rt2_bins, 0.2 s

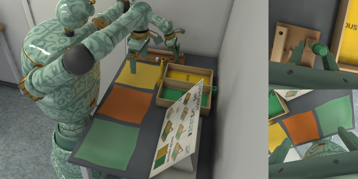R 412 11 398, 0 0 -100, 0 -100 0, 110. L 439 609 91, 43 5 -90, 13 -99 1, 40. Base. Camera 714 -743 971, -30 69 -66, 92 39 0

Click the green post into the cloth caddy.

0 128 128 128 128 128 128 0 132 129 126 129 129 128 162 128 128 128
